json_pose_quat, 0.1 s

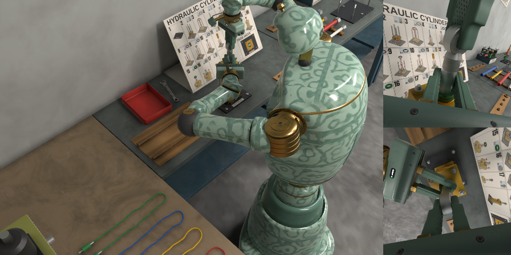R 406 -240 294, 0 1 -100, 85 -52 0, 16. L 407 -240 229, 36 -93 -4, -93 -36 0, 22. Base. Camera -29 1064 1271, 30 -61 -73, -92 -40 -4
{"right": {"position": [0.406, -0.240, 0.294], "rotation": [0.002, -0.872, -0.490, -0.004], "gripper": 0.016}, "left": {"position": [0.407, -0.240, 0.229], "rotation": [0.393, 0.594, -0.407, 0.573], "gripper": 0.022}, "base": [0.000, 0.000, 0.000]}

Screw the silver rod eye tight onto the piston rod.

{"right": {"position": [0.407, -0.240, 0.295], "rotation": [0.000, -0.872, -0.490, -0.006], "gripper": 0.046}, "left": {"position": [0.408, -0.240, 0.229], "rotation": [0.392, 0.594, -0.407, 0.572], "gripper": 0.000}}
